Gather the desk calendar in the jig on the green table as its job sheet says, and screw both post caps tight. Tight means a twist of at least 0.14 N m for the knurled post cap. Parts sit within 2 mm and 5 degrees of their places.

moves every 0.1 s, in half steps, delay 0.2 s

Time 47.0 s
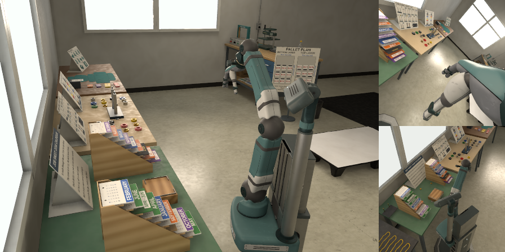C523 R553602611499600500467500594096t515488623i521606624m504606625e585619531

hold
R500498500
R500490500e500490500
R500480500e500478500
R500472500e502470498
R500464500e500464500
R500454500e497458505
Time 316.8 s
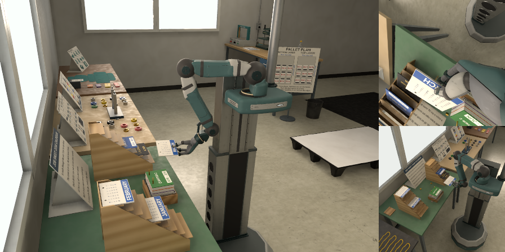C523 R486696632400504493504599511000t515538624i522552625m504553624e499584632

B562500499
B557500499
B551500499
B542500499
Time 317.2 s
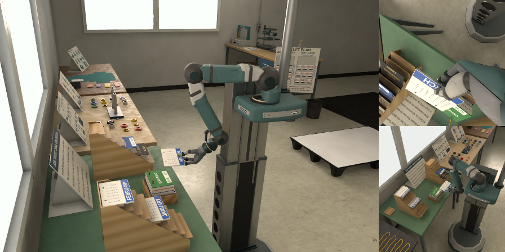C523 R494696609400504493504599511000t515538624i522552625m504553624e509584606

B532500499
B520500500
B509500500
hold
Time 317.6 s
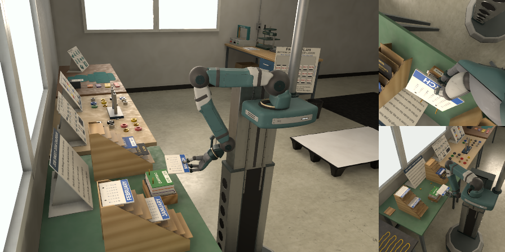C523 R501696591400504493504599511000t515538624i522552625m504553624e515584589

hold
hold
hold
R481492488501496494500
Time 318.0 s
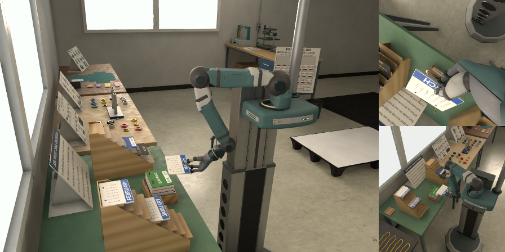C523 R501696590400505493504599511000t515538624i522552625m504553624e516584587

R459484478501492487500
R444478469503490484500
R438476462503488482500
R439480465503490484500
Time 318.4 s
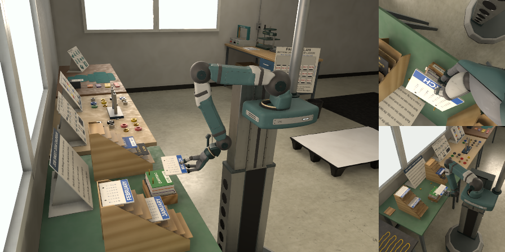C523 R495694586401511490509599512000t515538624i522552625m504553624e516578584

R445488472502492486500
R454498480500496489500
R464502487499498491500
R482502492
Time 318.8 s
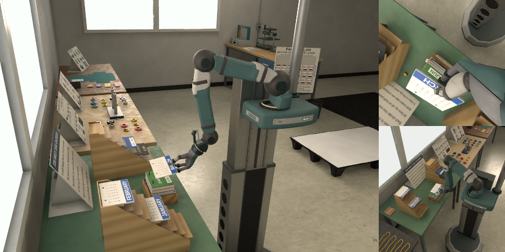C523 R483691579404522483519597515000t515538624i522552625m504553624e519564580

hold
R500500500
hold
hold
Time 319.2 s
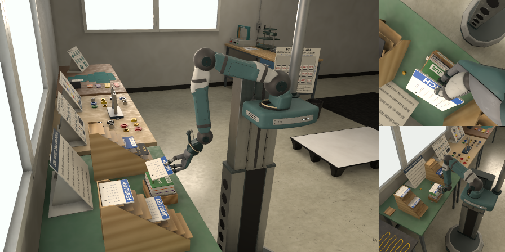C523 R479691578405525483522596515000t515538624i522552625m504553624e520563579

R500506500
R500514500
R500518500t505520491
R500518500
R500516500
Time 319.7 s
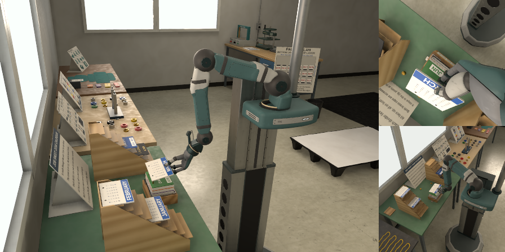C523 R479693578405525483522596515000t515538624i522552625m504553624e519564579

R500516500
R500518500
R500516500
R500510500
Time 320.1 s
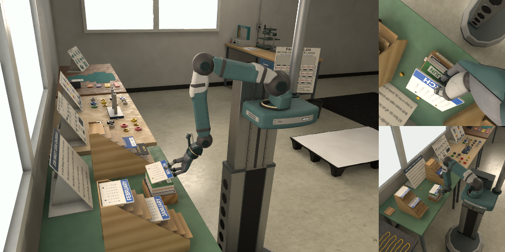C523 R479697578405525483522596515000t516538624i522552625m504553624e518568579

hold
hold
R500500500501498498500t503515495i498491496m500497499
R500500500502498496500t501505499i499497499m500499500
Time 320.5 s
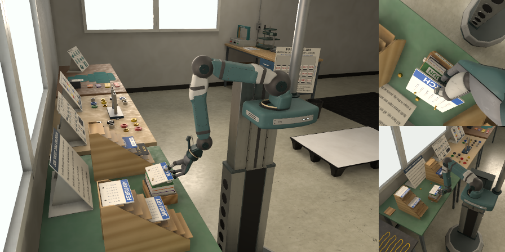C523 R479699578405525483522596515000t516538624i522552625m504553624e518571579

R499500502501500494500t500499500i500501500m500501500
R497500501501500494500t500497500i501503500m500503500
R498500499501500492500t500496500i501505500m500506500
R500500500501500487500t500495500i500507500m500506501
